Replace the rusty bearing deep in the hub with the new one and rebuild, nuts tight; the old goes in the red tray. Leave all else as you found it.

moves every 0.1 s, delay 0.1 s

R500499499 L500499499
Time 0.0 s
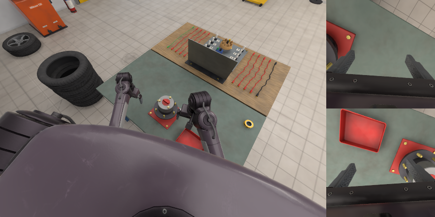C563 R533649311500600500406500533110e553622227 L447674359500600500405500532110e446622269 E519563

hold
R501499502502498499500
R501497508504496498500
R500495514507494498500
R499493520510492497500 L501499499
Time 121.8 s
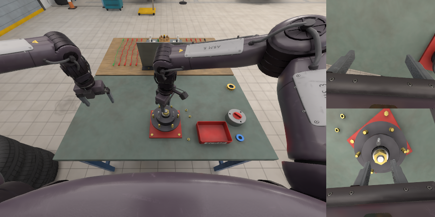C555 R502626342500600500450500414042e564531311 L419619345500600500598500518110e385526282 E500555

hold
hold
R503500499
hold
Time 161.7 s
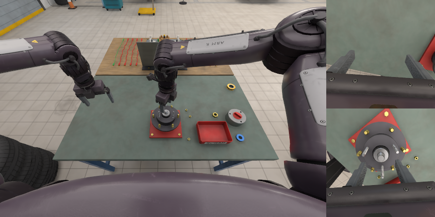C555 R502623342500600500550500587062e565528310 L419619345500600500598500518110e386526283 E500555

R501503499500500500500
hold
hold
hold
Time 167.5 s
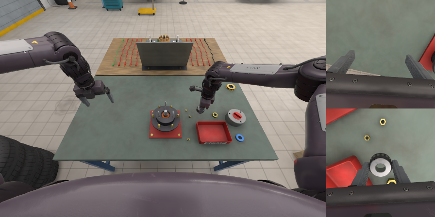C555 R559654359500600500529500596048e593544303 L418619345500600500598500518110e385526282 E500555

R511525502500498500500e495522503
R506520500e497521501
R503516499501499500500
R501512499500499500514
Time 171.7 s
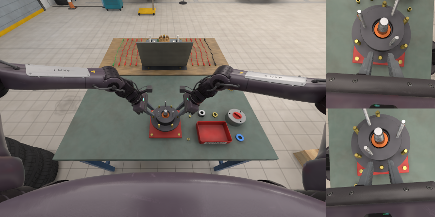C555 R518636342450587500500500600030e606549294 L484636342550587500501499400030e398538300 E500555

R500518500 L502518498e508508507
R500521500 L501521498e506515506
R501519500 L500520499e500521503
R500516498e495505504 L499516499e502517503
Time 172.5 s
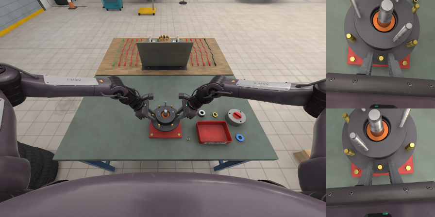C555 R519648342450587500500500600030e603553296 L485648342550587500501499400030e400546302 E500555

R500499499500500500470 L500499498501500500470
hold
hold
hold
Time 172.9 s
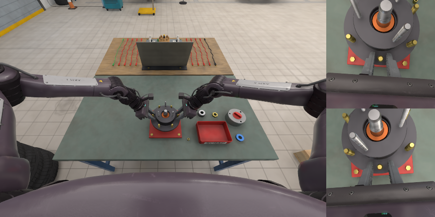C555 R519647342450587500500500600030e603553296 L485648342550587500501500400016e400546302 E500555

L500499499
hold
hold
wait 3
R500494499 L500493499
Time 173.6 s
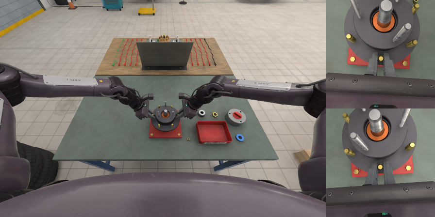C555 R519647342450587500500500600011e603553296 L485648342550587501501500400011e400546302 E500555

R500487499 L500487499
R500477499 L500476499
R500465499 L500464499
R500452499 L500452499
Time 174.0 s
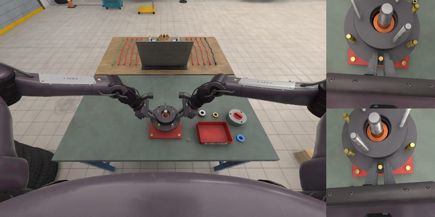C556 R519644340450587499500501600011e604552293 L485644340549587499501499400011e399544298 E500555

R501440498 L498440498
R501441499 L498440499501500499500
R501449500 L498448500e497477492
R499461500 L497461501
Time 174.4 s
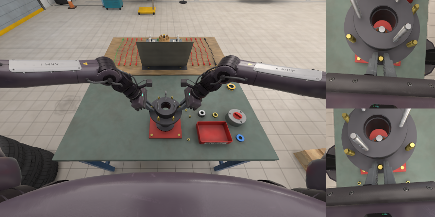C555 R519624341450587499500501600011e607544291 L485624340549587500501499400011e395536296 E500555

R496469501 L493468501
R486477500 L484477500
R476484498 L474484498
R465493497e478497519 L463493497
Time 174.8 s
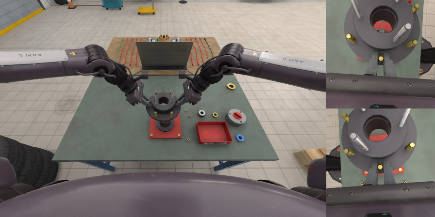C556 R514616341450587499500501600011e606540291 L480616340549587500501499400011e392531291 E500555

R458500497e473499522 L455499497
R456505497 L453505498
R457509497 L455509498
R460512497 L457512498e485514484
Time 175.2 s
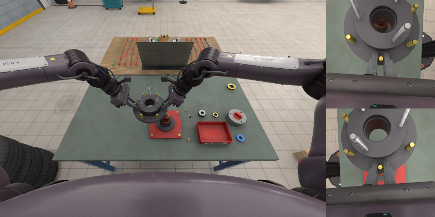C556 R497620340451587499500501600011e596541300 L463621340550587499500499400011e385533283 E500555

R462514497 L459514498
R464517497 L461517497e489516488
R465520496 L462520497e492516491
R467522497 L464523497e497511496
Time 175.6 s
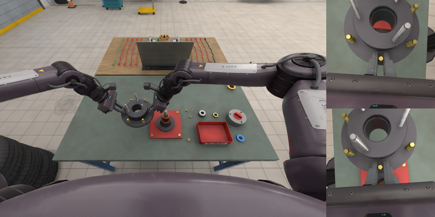C556 R479631340451587499500501600011e581547308 L445632339550587500500499400011e379540276 E500555

R470525497 L467525498
R476527497 L473527498
R482529497 L479529498
R490525498 L487526498
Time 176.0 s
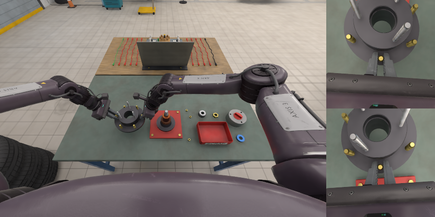C556 R467647339451587499500501600011e568556311 L433648338550587500500499400011e378545274 E500555

R497520498 L494520499
R501511498 L499511499
R503504498 L500504498
R503500498 L500501499
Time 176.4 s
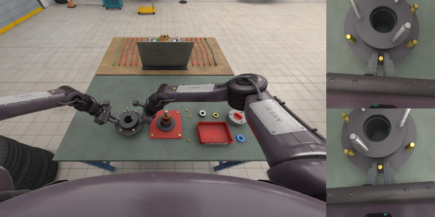C556 R464659339450587499500501600011e562564311 L430659338550587500500499400011e380550277 E500555

R500505498501499501519 L501506499501500500519
R500502499 L500503499
hold
R501499499500500500500
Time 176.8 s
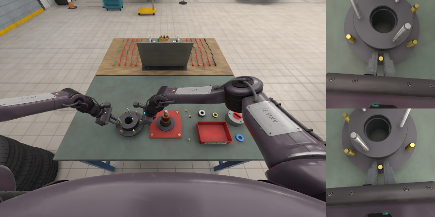C555 R463662340450587500499500600011e560566312 L430662340550587500500500400011e380552281 E500555

hold
R501500499
hold
hold
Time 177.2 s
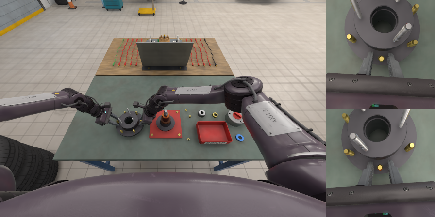C555 R463661340450587500500500600030e559566312 L429662340550587500500500400030e380552281 E500555

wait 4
R502498499 L501498499
hold
hold
R501499499
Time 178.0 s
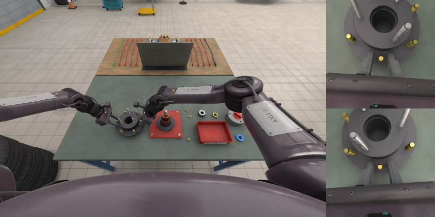C555 R463661340450587500499500600030e560566312 L429662340550587500500500400030e380552281 E500555

hold
R501494499
R501484499
R501470499
R500456498
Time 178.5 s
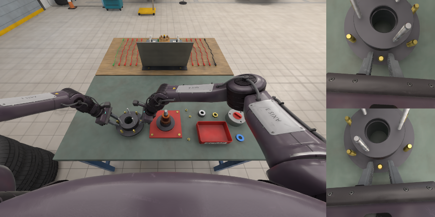C555 R464657340450587500499500600030e560564312 L430662340550587500500500400030e380552281 E500555

R501451499 L501493498
R501454499 L501483499
R507463499500500498500 L501469499
R516474499500501496500 L501455499
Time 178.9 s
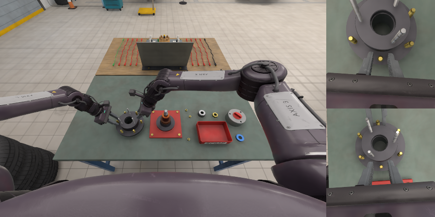C555 R464637340450587500500499600030e565554313 L430657340550587500500500400030e379551280 E500555

R530481499499501494500 L502450499500500500530
R545485499499501492500 L503454499499500501500
R556488500500501492500 L510462500499498504500
R560491499500501493500 L522470501500497507500e506485507
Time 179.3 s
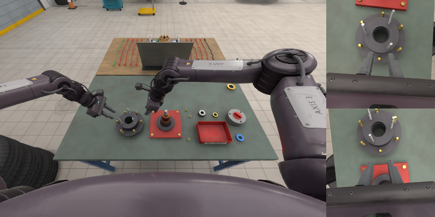C555 R479629341459591501501500600030e572546312 L430637340549587501501500400032e376544273 E500555

R561493499500501493500 L537478501500496509500
R561495499500501493500 L549483501499496510500
R561496500499501494500e531488483 L555487501499496510500
R561496500499501494500 L557491501499496510500
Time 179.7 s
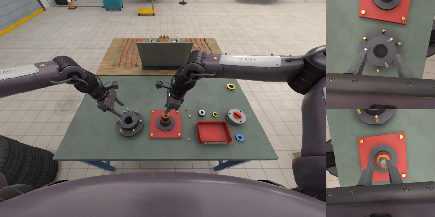C555 R505627341469595501503499600030e588540306 L447628341536593502507500400060e379538279 E500555

R561496499500501493500 L558493501499496509500
R560497498500501493500 L558495500499496509500
R560498498499501494500 L558496500499496509500
R560498499499501494500 L558497501499496509500e562492536
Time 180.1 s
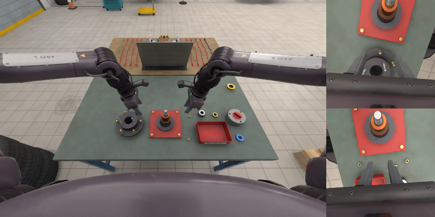C555 R532625340478597501505500600030e602537296 L472626341522598503513500401060e396533297 E500555

R560499499500501493500 L556498501499495509500e567493530
R560498499500501493500 L553499500499495510500
R559498499499502492500e513494483 L543500499498496509500
R556499499499502492500 L528499499498497508500
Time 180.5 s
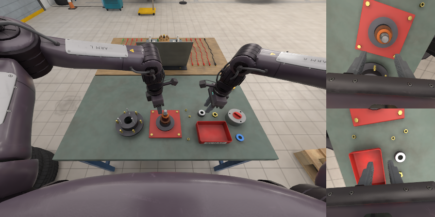C555 R558625340487599501506500600030e611536286 L496625342507600501520500402060e424530310 E500555

R544499499500501492500 L513499499499497506500
R530499499500501492500 L503499499
R517498499500501494500
R505498499500500497500
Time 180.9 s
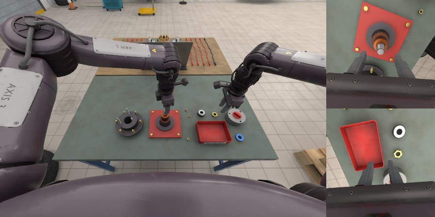C555 R576625340498600500509500600030e614534280 L501625342500600500524500403060e437530312 E500555

hold
hold
hold
hold
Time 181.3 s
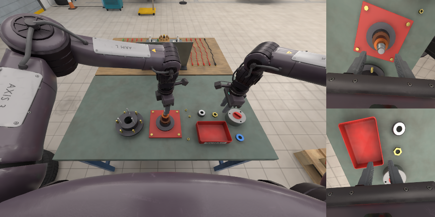C555 R577625340500600500508500600030e615534280 L501625342500600500524500403060e438530312 E500555

hold
R497499499 L497500499
R496500499
L498500499
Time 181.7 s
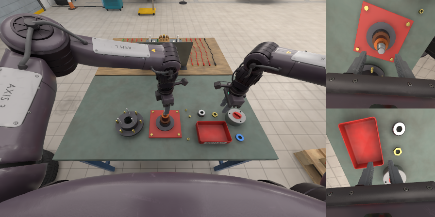C555 R576625340500600500508500600030e615534280 L501625342500600500524500403060e438530312 E500555

hold
hold
L499510498
L500521497
L500529498
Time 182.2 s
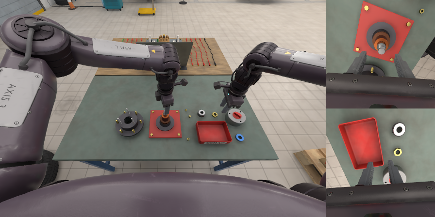C555 R576625340499600500508500600030e615534281 L501627342500600500524500403060e438531312 E500555

L499534499
L499532498
L499526499
L499519498
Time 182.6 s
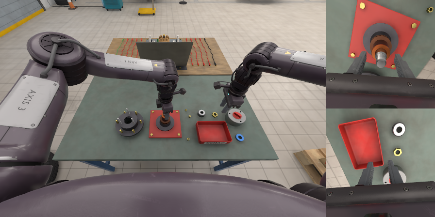C555 R576625340499600500508500600030e615534280 L501641342500600500524500403060e440539314 E500555

L499513499
L499506498
L499501499
hold
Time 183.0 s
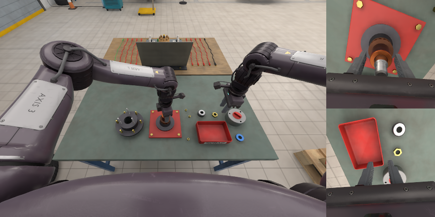C555 R576625340500600500508500600030e615534280 L501647342500600500524500403060e441543314 E500555

L499499499500500500460
L499499498500500500460
L499499499500500500460
L499499499
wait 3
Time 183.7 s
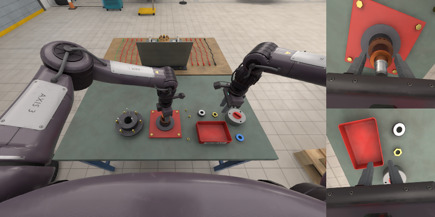C555 R576625340499600500508500600030e615534281 L501648342500600500524500403060e441543314 E500555

L499499499500500500460
L499499499500500500490
L499499499500500500490
L499499499501500500490
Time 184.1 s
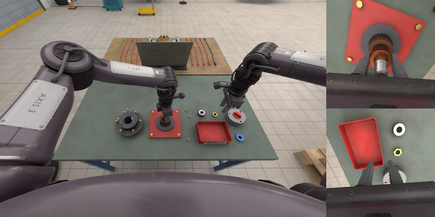C555 R576625340499600500508500600030e615534281 L501647342500600500524500403043e441543314 E500555

hold
hold
hold
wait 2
L499491499
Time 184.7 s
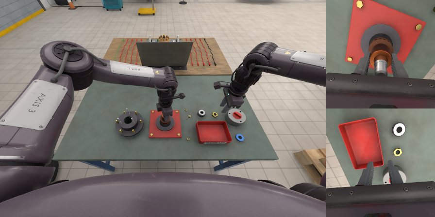C555 R576625340499600500508500600030e615534281 L501647342500600500524500403043e441543314 E500555

L499482499
L499468499
L499458499
L499453499
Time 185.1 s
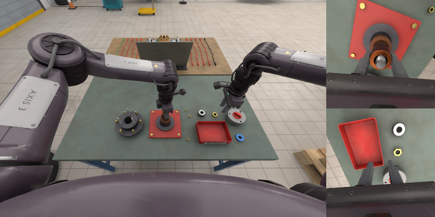C555 R576625340499600500508500600030e615534280 L501638342500600501523501403043e440539314 E500555

L498457498
L493468497499499500500e494481495
L485479495499498500500e489481494
L469489491500497500500e476483492
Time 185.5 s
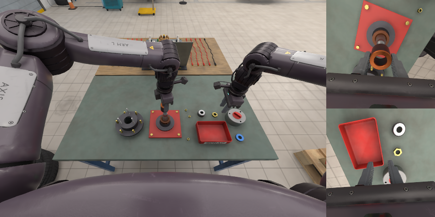C555 R576625340499600500508500600030e615534281 L499622342500600500525500403043e436529312 E500555

L455494487500496500500e461489490
L446499485500496500500e454497488
L443503484500496500500e452500484
L443508483500497500500e452503481
